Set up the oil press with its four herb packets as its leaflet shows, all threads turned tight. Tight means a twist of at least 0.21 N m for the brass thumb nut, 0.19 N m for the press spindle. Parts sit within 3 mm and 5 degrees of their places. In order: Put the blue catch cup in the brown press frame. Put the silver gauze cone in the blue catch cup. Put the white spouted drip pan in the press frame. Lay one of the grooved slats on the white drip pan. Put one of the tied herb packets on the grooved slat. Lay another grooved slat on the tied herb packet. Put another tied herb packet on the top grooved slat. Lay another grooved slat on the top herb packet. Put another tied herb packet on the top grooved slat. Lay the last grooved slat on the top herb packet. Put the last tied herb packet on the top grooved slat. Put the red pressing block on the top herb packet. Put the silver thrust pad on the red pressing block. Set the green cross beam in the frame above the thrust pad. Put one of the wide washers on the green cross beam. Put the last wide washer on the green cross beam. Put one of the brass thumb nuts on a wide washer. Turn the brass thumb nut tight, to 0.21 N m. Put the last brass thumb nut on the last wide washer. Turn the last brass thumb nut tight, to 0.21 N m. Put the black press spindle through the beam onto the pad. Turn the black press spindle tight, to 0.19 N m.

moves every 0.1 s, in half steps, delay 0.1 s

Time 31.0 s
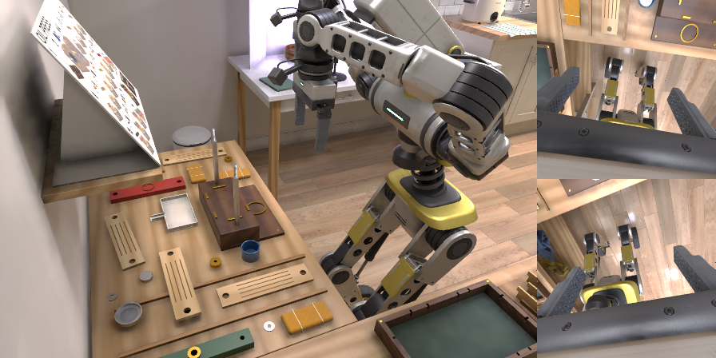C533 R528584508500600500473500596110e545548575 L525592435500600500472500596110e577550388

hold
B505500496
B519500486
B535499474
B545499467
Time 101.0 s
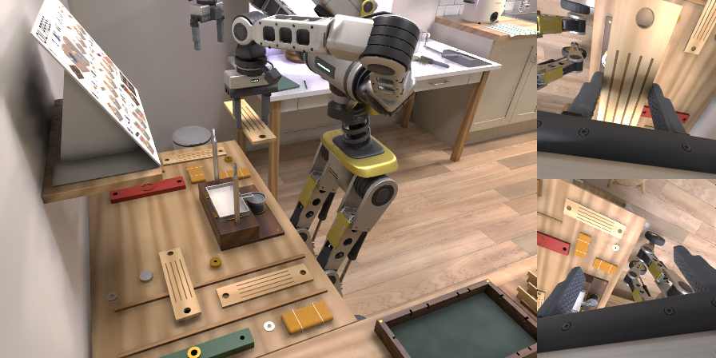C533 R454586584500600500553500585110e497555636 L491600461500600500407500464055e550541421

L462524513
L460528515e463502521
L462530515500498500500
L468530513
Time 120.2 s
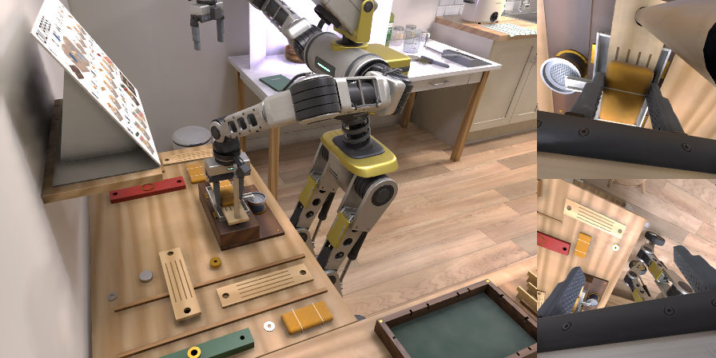C533 R454586584500600500553500585110e497555636 L477659466500600500407500464061e524568426

L500500500500500500500
hold
hold
hold
L500484500
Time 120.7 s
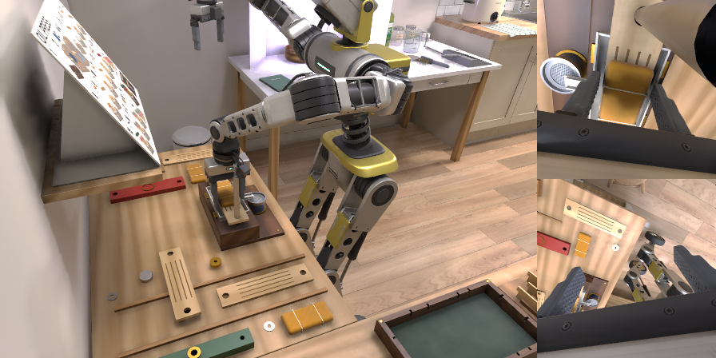C533 R454586584500600500553500585110e497555636 L477659466500600500407500464063e524568426

L500468500
L500464502
L502466500
L502450496500496500500
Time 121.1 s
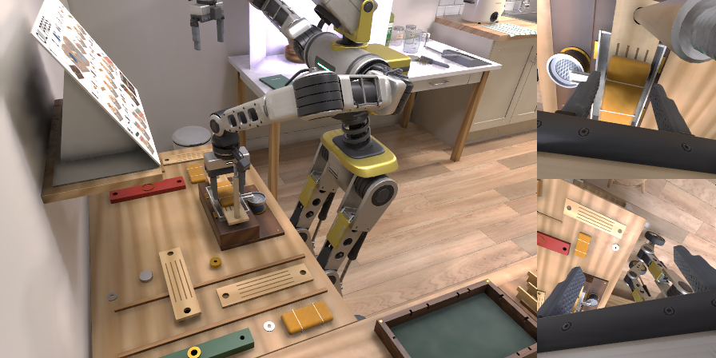C533 R454586584500600500553500585110e497555636 L477654467500600500407500464063e526565426

L502432492500492500500
L503424480500482500500e530458491
L507428470500474500500
L507452468500472500500
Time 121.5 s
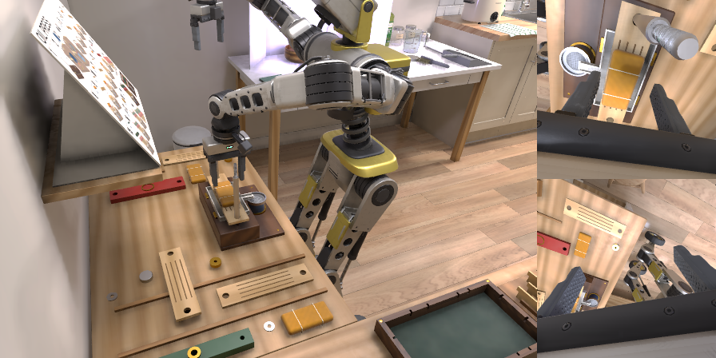C533 R454586584500600500553500585110e497555636 L477641464500600500410500457063e531558424

L507476470500474498500
L511486466500472498500
L515484458500464500500
L529478447500454500500
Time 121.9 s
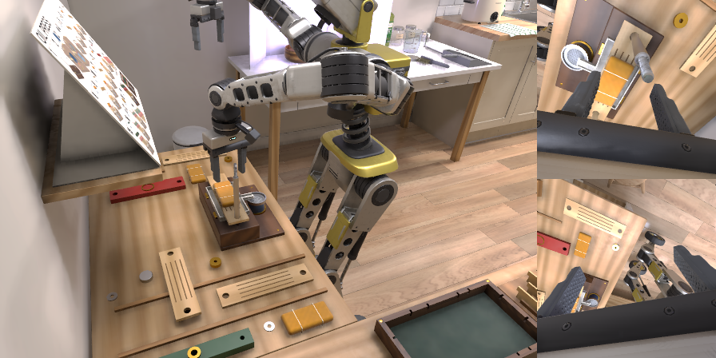C533 R454586584500600500553500585110e497555636 L480632456500600500422500437063e539555419

L540474441500448500500e561506462
L537476451500456500500e555510467
L529482465498470500500
L527486471498474500500
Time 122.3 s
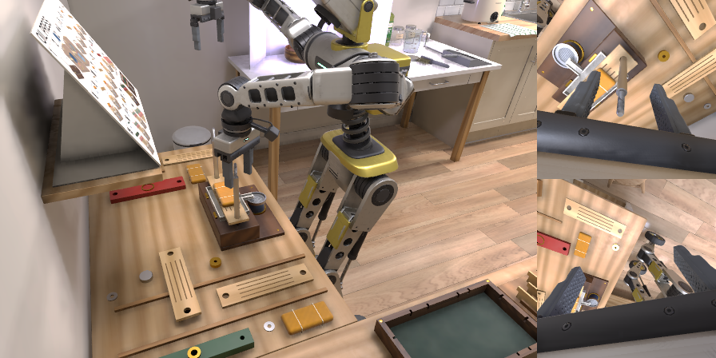C533 R454586584500600500553500585110e497555636 L486628446500600501446500416063e549555414

L533488465500470500500e545514479
L543488447500456500500e559526472
L548492433500444498500e567530472
L544500433500444498500e561534476
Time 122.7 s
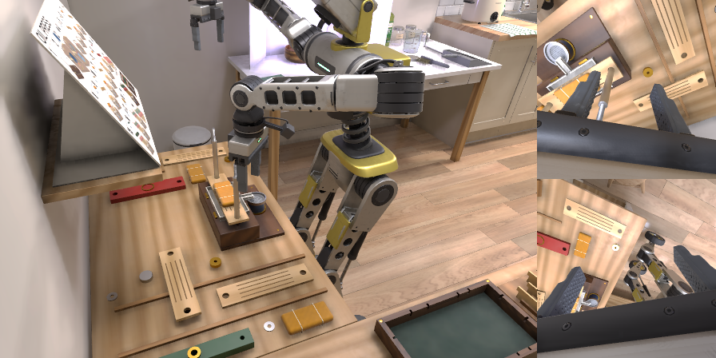C533 R454586584500600500553500585110e497555636 L495625436500600500474500404063e563560407

L536508443500452500500e554538481
L525512457500466500500e536524489
L515510470500474500500e520512495
L517512464500470500500e528520493
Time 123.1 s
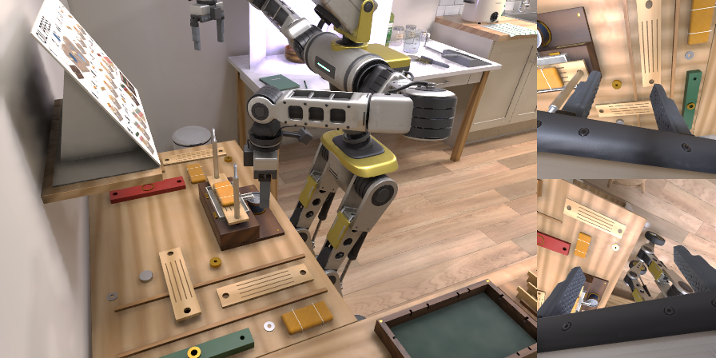C533 R454586584500600500553500585110e497555636 L502626425500600500503500400063e571565405

L525516451500462500500e536534491
L525516451500464500500
L517512466500472500500
L510506484498484498500
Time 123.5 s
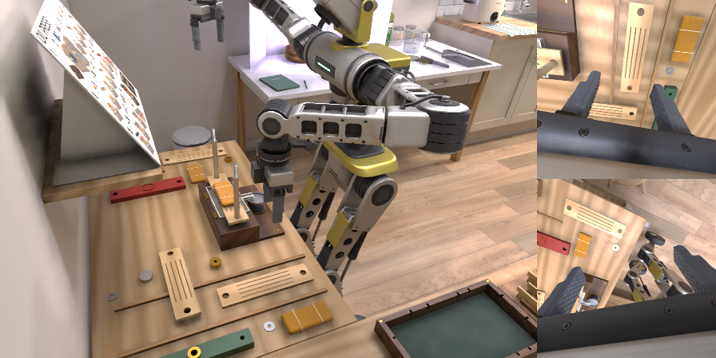C533 R454586584500600500553500585110e497555637 L507629415499600501531501405063e579571403

hold
L500500498500500500500
hold
hold
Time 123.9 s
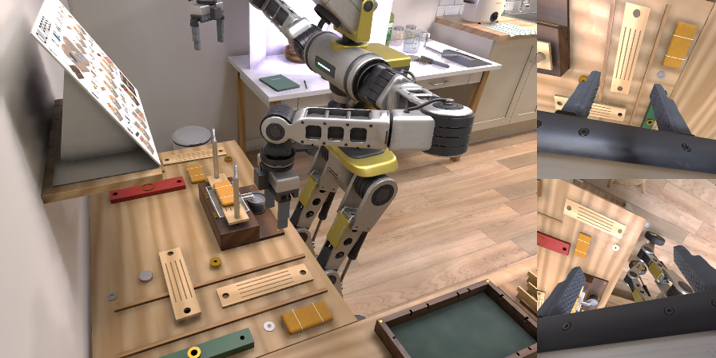C533 R454586584500600500553500585110e497555637 L507630414500600500535500406063e579571403

L500502502
R500506500e500508500 L500508502e498506500
R500520500e500520500 L500520500e498520500
R500534500e500534500 L498532500e498532500
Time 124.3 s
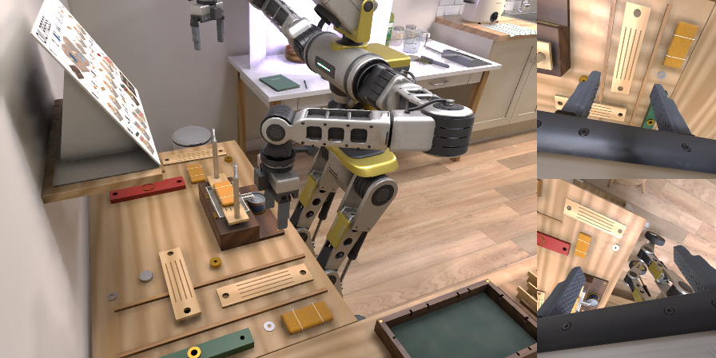C533 R454587584500600500553500585110e497557637 L508631414500600500535500406063e579573403

R500544500e500542502 L500544500e500540500
R500548500e500544502 L500548500e500542500
R500546500e500542502 L500546500e500542500
R500540500e500540500 L500540500e500538500
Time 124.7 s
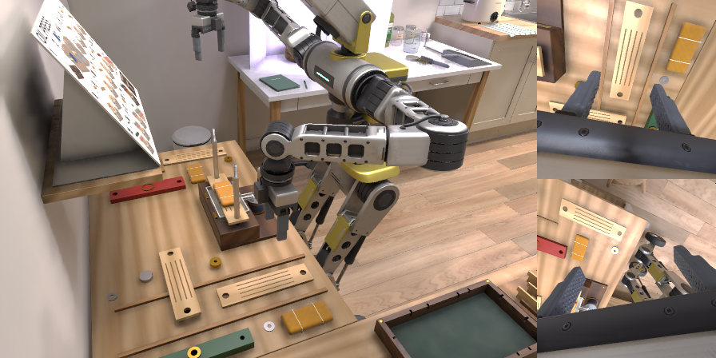C533 R454597584500600500553500585110e497566637 L507641414500600500535500406063e579582403

R500538500e500538500 L500538500e500538500
R500536500e500536500 L500536500e500538500
R500534500e500536500 L500534500e500536500
R500536500e500536500 L500536500e500536500
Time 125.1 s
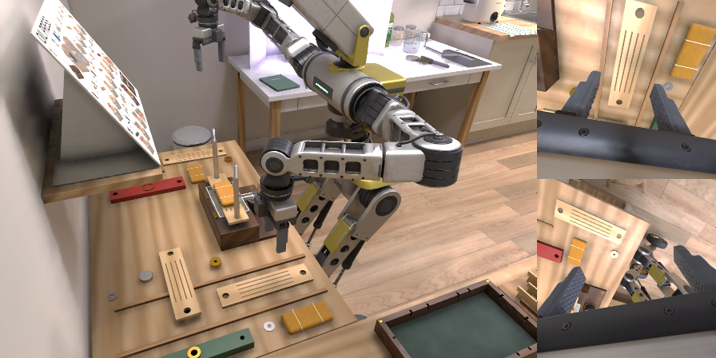C533 R454604584500600500553500585110e497572637 L507648414500600500535500406063e579588403

R500536500e500536500 L500538500e500536500
R500536500e500536500 L500536500e500536500
R500534500e500536498 L500534500e500536500
R500538500e500538498 L500536500e500540500
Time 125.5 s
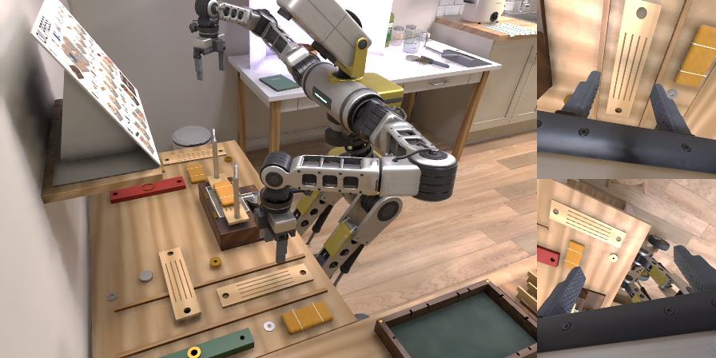C533 R454613584500600500553500585110e497582637 L507657414500600500535500406063e579598403

R500538500e500540498 L500538500e500540500
R500530500e500536496 L500530500e500540500
R500516500e500522498 L500516500e500524500
hold
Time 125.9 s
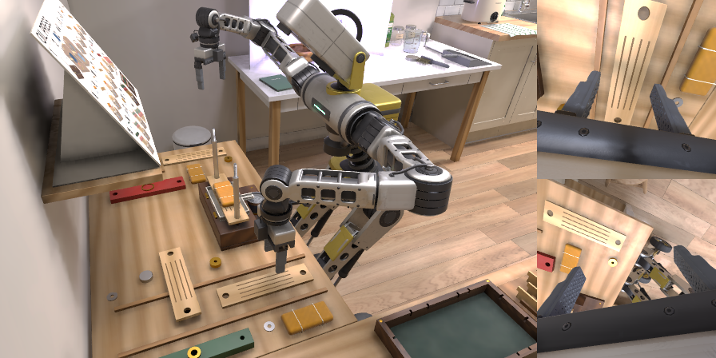C533 R454620584500600500553500585110e497588637 L507664414500600500535500406063e579604403

L500500500
R500502500
hold
hold
L504516498500498500511
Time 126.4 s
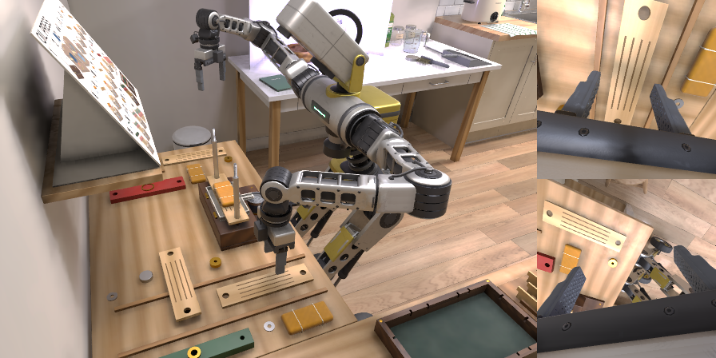C533 R454620584500600500553500585110e497589636 L507664414500600500535500406063e579605403

L510532494
L510544494500498500500
L508548496
L504548498
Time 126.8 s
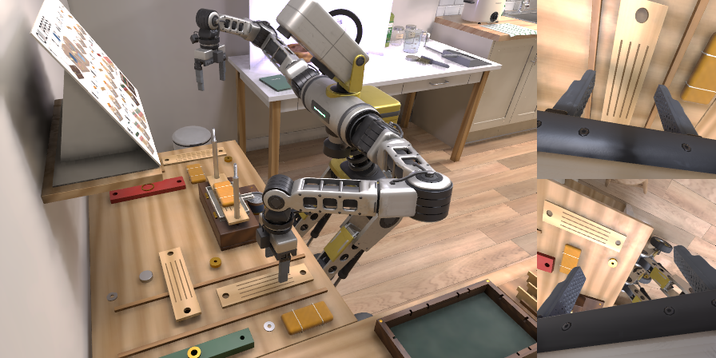C533 R454620584500600500553500585110e497589636 L509671413500600500536500407074e580608403

L500544500
L500534500e498516498
R500500500 L500522500
L500512498
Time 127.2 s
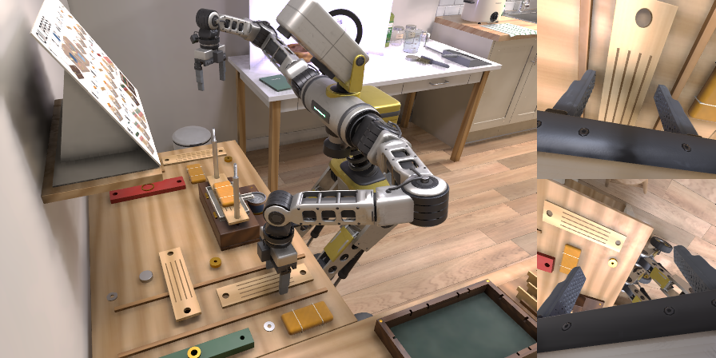C533 R454620584500600500553500585110e497589636 L509680413500600500536500407074e579611403

hold
hold
L500500502500500500472
hold
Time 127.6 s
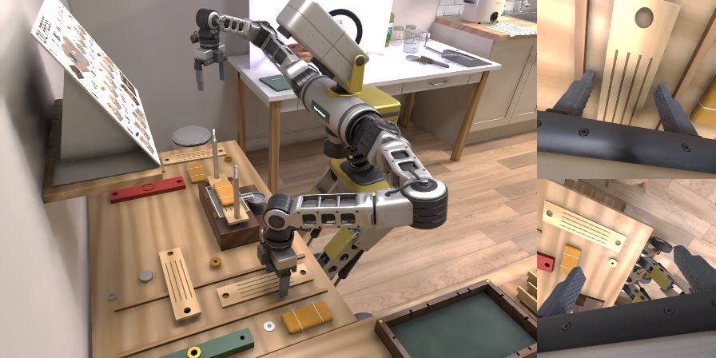C533 R454620584500600500553500585110e497589636 L509681413500600500536500407074e579611403

L500500500
hold
hold
hold
L498482500
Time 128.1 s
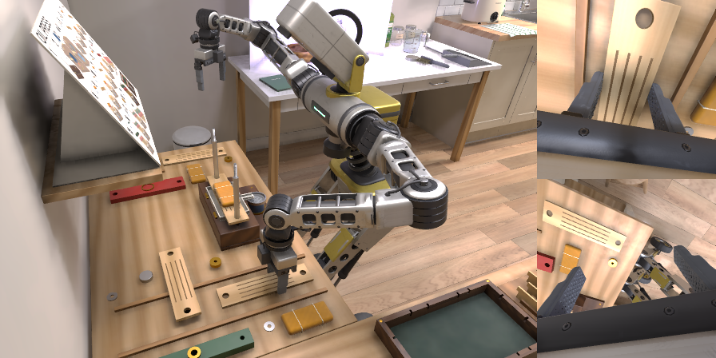C533 R454620584500600500553500585110e497589636 L509681413500600500536500407055e579611403

L496460502500502500500
L488434508500510500500
L480416515500516500500
L473406521498522500500
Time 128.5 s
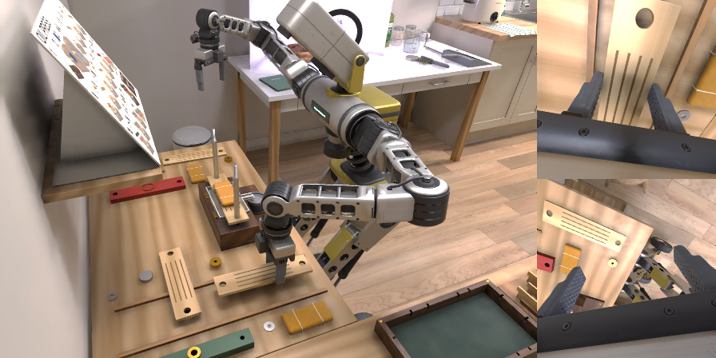C533 R454620584500600500553500585110e497589636 L507668414500600500530500405055e578608403

L467406525500528500500e466460507
L467414525500528498500e462458509
L469426523500526500500e462464511
L476448517500520500500e472474509
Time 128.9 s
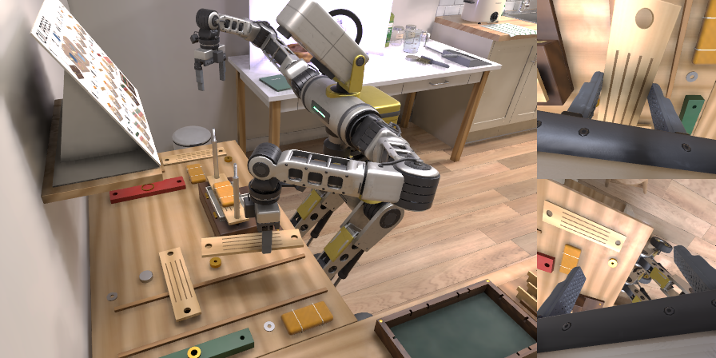C533 R454620584500600500553500585110e497589636 L500649420500600500511500401055e570600405

L482464510500514500500
L480462513500516500500
L475450521500522500500
L465432529500530500500
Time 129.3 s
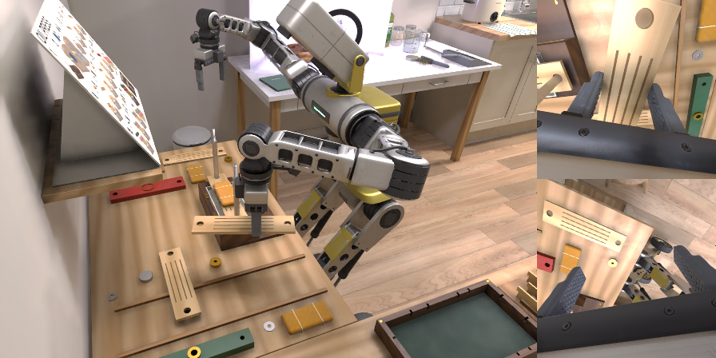C533 R454620584500600500553500585110e497589636 L495640423500600500497500400055e565595407

L459418535500536500500
L457414539500542500500
L459420543500542500500
L467436539500536502500e459462533
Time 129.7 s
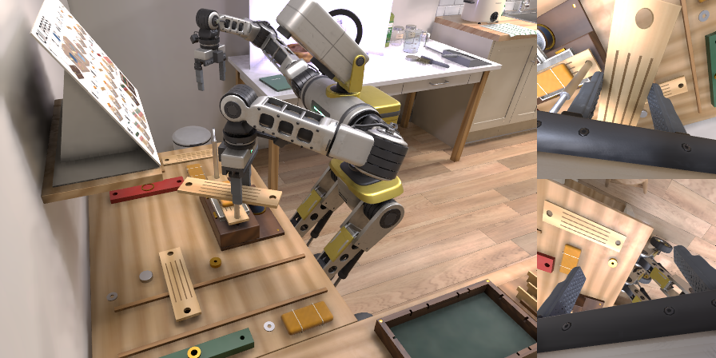C533 R454620584500600500553500585110e497589636 L486622431501600500468500405055e553587413

L475452535500530502500
L483466528500524500500
L485472526500522500500
L483470542500532500500e477474529
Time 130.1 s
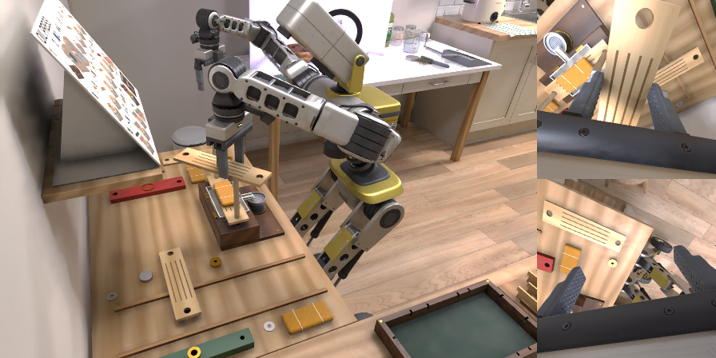C533 R454620584500600500553500585110e497589636 L482614438500600500449500414055e547582418

L480466563500546500500e473464539
L482474573500550500500e471472537
L486486568500546500500
L491498552500534500500
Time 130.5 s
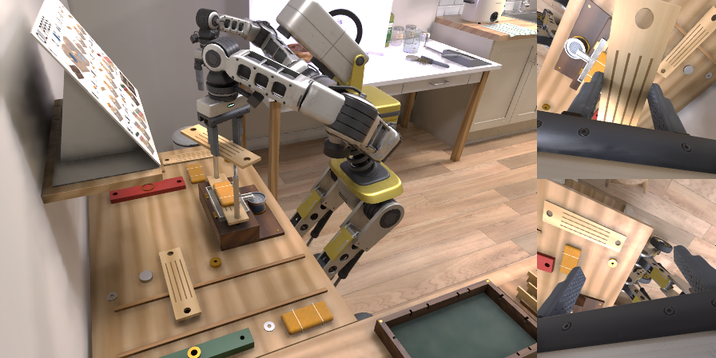C533 R454620584500600500553500585110e497589636 L478608452500600499423500436055e541576426

L497502540500526500500
L497508546502530502500
L495514556502536500500
L497522548500530500500
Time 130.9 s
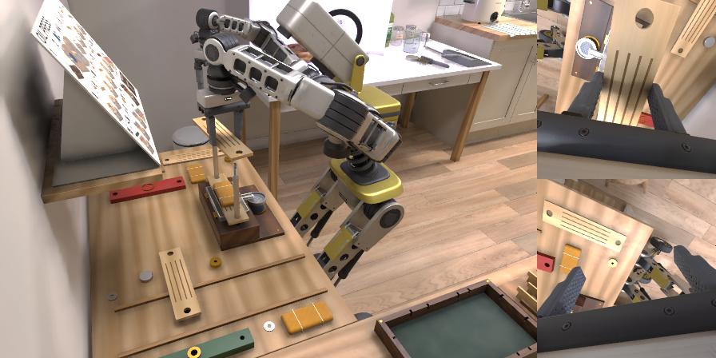C533 R454620584500600500553500585110e497589636 L477609461500600500412500453055e539576428

L499526532500518500500
L500516514
L498506502500502500500
L498500500
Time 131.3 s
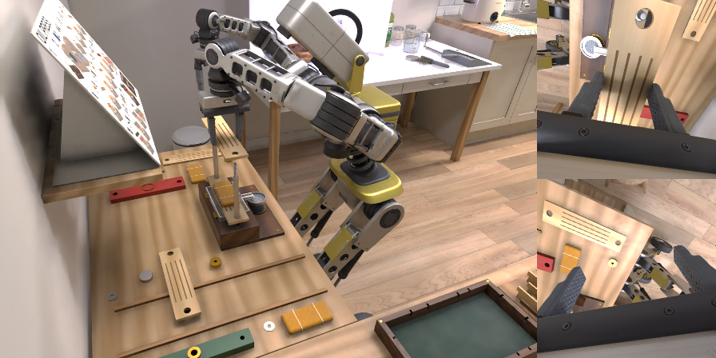C533 R454620584500600500553500585110e497589636 L477613467500600500407500463055e536577429

hold
L502502500
L502512498502500500500
L500522496
L500526496
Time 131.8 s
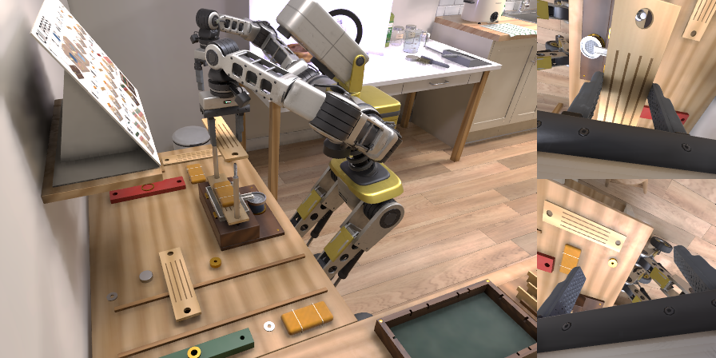C533 R454620584500600500553500585110e497589636 L477615466500600500407500464055e536579428

L500528500
L500538502
L500546500e502512490
L500542498
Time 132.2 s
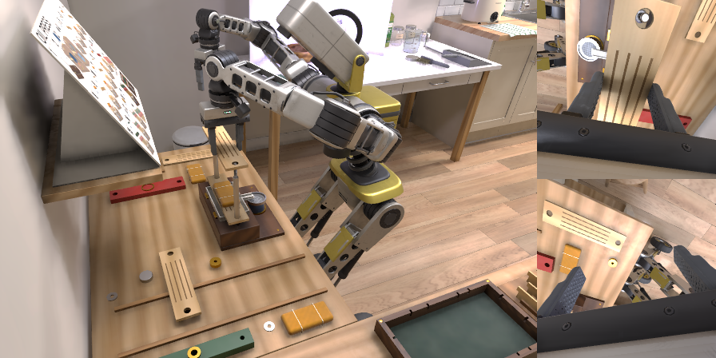C533 R454620584500600500553500585110e497589636 L477623466500600500407500464055e536581426

L500534500
L500536500
L500542500
L500554500
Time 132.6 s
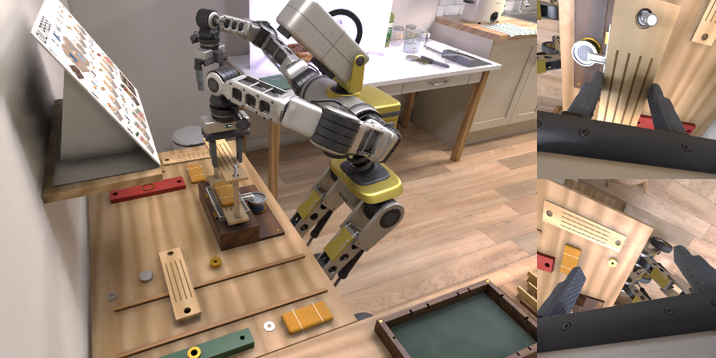C533 R454620584500600500553500585110e497589636 L477630466500600500407500464055e536584425

L500564500
L500566500
L500566500
L500562500e496520494
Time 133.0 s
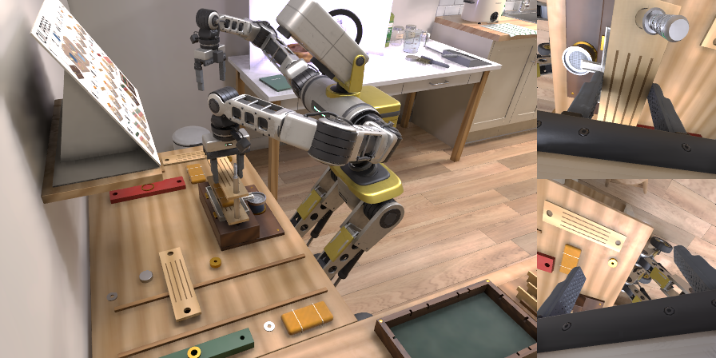C533 R454620584500600500553500585110e497589636 L477645466500600500407500464055e534591422

L502552500
L500534500
L500522500
hold
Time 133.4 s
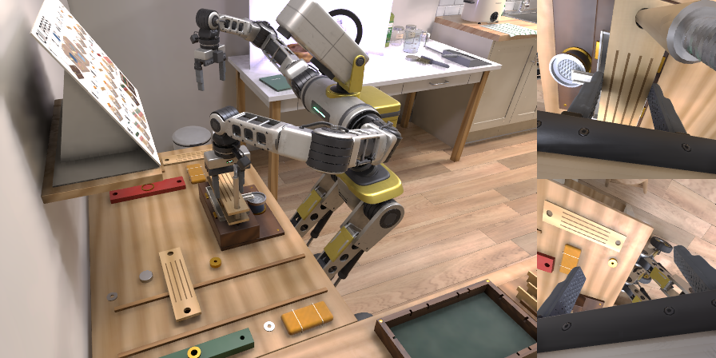C533 R454620584500600500553500585110e497589636 L477655466500600500407500464055e533594421

hold
hold
L500500500500500500512
hold
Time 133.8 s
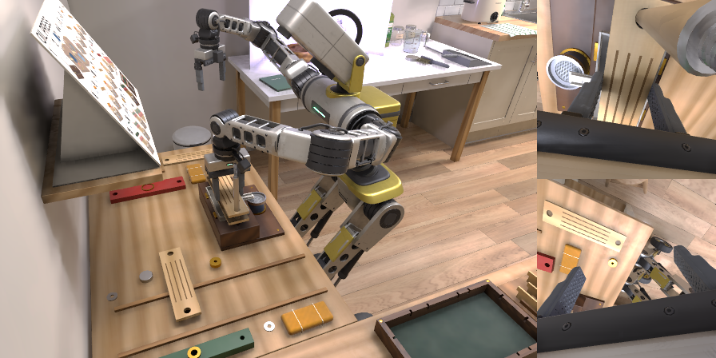C533 R454620584500600500553500585110e497589636 L477655466500600500407500464055e533594421

hold
hold
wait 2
L500486500
L500470500
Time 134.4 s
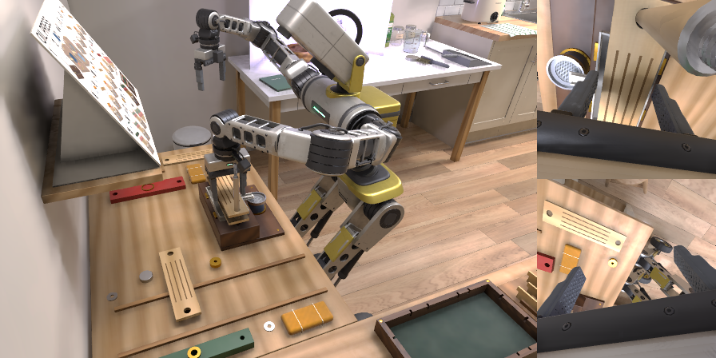C533 R454620584500600500553500585110e497589636 L477655466500600500407500464067e533593421

L502460500
L508458500500500500503
L528450501
L546448503
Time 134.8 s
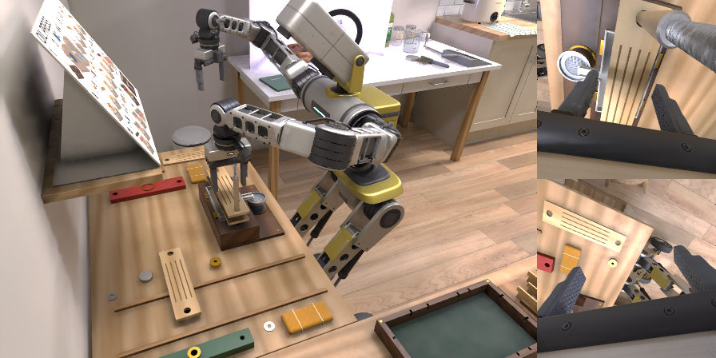C533 R454620584500600500553500585110e497589636 L478647466500600500407500464070e535591421

L548462503
L542482501
L546494495500498498500e534492483
L558498488500496500500
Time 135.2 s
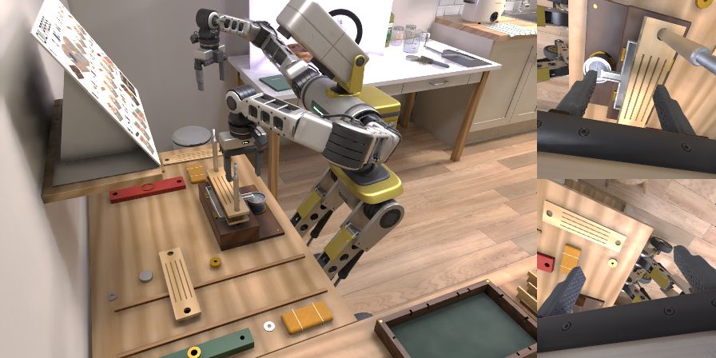C533 R454620584500600500553500585110e497589636 L490640466500600500407500463070e543587418

L571502470500490500500
L575506454500486498500
L559508454500486498500
L539508463500488500500
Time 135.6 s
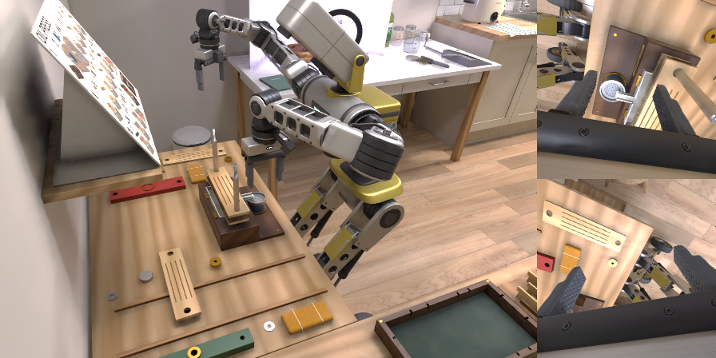C533 R454620584500600500553500585110e497589636 L504641458500600500411500455070e558591410

L529508463500486500500
L531512455500482498500
L538518435500470498500
L544524417500458500500e586542482
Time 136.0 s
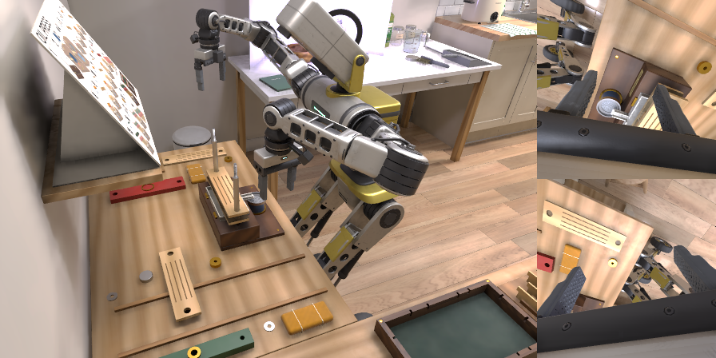C533 R454620584500600500553500585110e497589637 L511643448500600501418500442070e570597406

L543528405500448500500
L541528403498444500500
L535530403498442498500
L532528409500444498500
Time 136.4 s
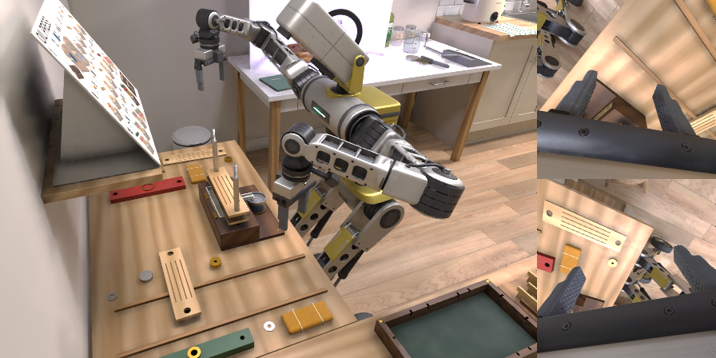C533 R454620584500600500553500585110e497589636 L520649427500600500448500415070e587608404

L522524429500454500500
L517518450498466500500
L513514456498470500500
L515516450498466500500
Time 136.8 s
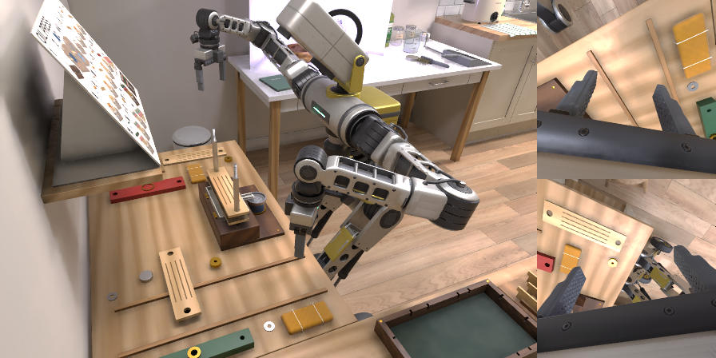C533 R454620584500600500553500585110e497589636 L525654415500600500475500403070e595614405

L520524431500456500500
L524532413500444500500
L526538407500438500500
L526540413498442498500
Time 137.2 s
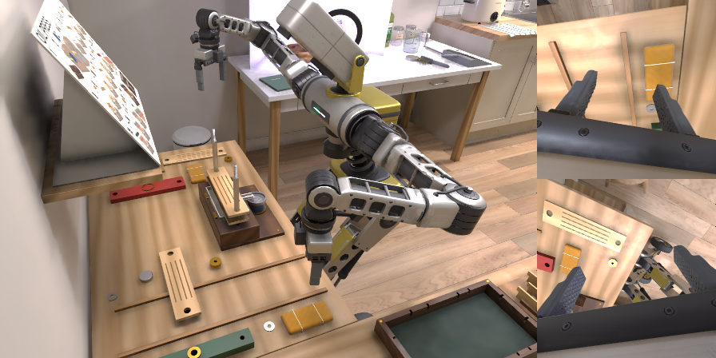C533 R454620584500600500553500585110e497589636 L529659400500600501509501400070e599617406

L520538435498458498500
L511530462498474500500
L504516484
hold
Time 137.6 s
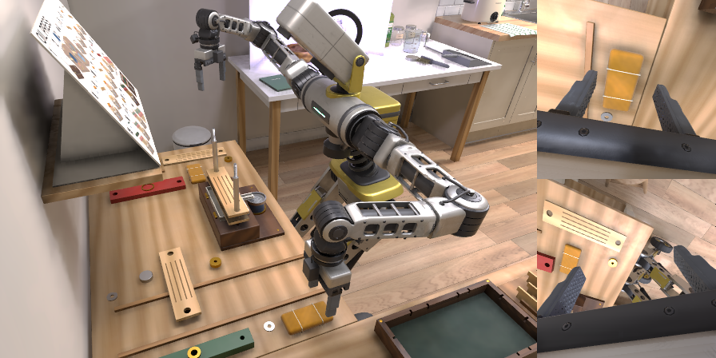C533 R454620584500600500553500585110e497589636 L533667388500600500536500407070e602619407

L500500500500500500500
hold
L500502500
L498518504
L498536508500498500500
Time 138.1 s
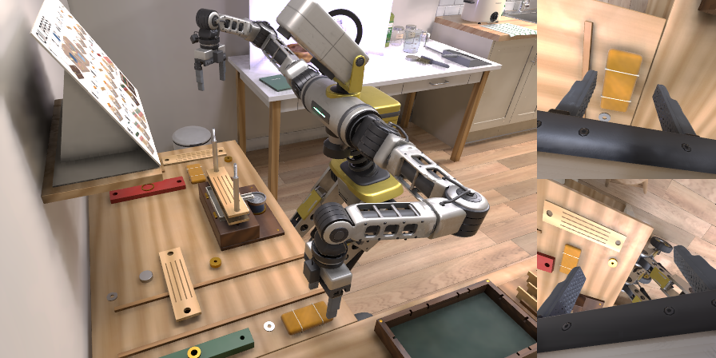C533 R454620584500600500553500585110e497589636 L533667388500600500536500407070e602619407

L498548506
L500550504
L500542502
L500528502
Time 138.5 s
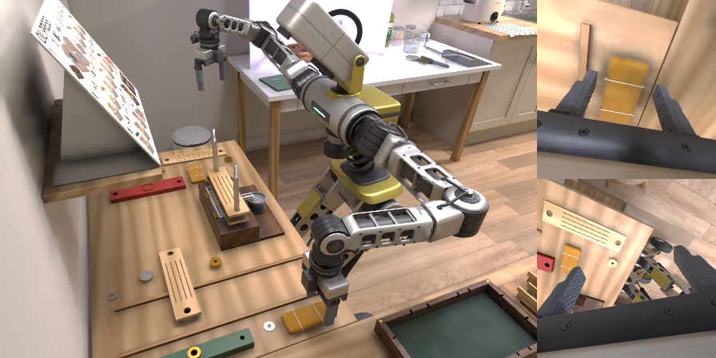C533 R454620584500600500553500585110e497589636 L532676389500600500537500407070e602619407

L498514500
hold
hold
L502500500500500500478
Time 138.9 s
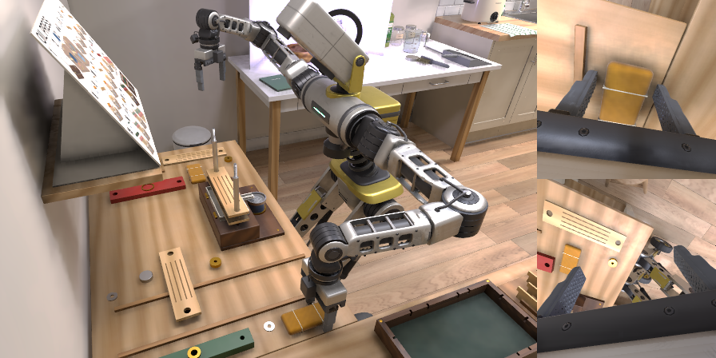C533 R454620584500600500553500585110e497589636 L532680389500600500537500407070e602619407

hold
L500500500
hold
hold
L500500500500500500496
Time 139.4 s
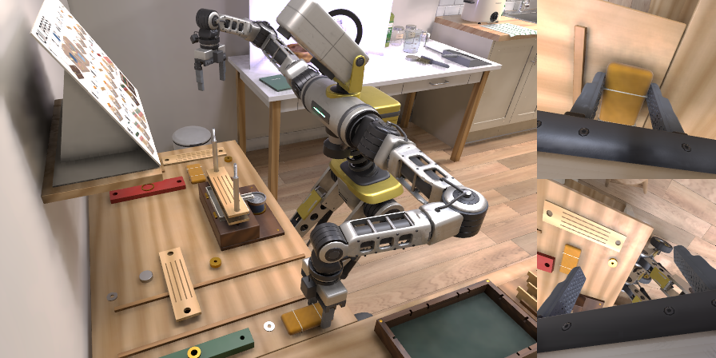C533 R454620584500600500553500585110e497589636 L532680389500600500537500407052e602620407

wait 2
L498480506500504500500
L494460516500508500500
L485442540500518500500
L478436563500530500500
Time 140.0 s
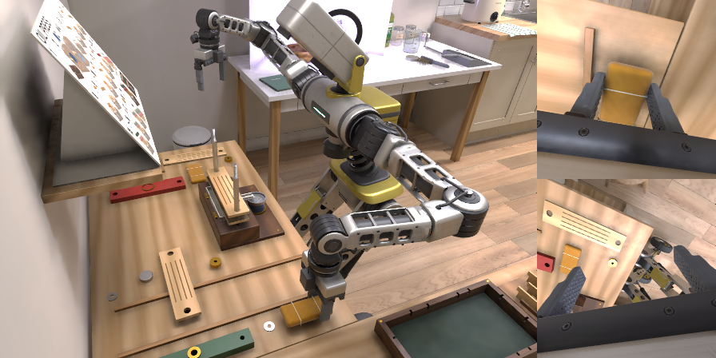C533 R454620584500600500553500585110e497589636 L531673393500600500531500405052e602619407

L474438577500536500500
L474448579500536500500
L480464563500530500500
L483476546502522500500
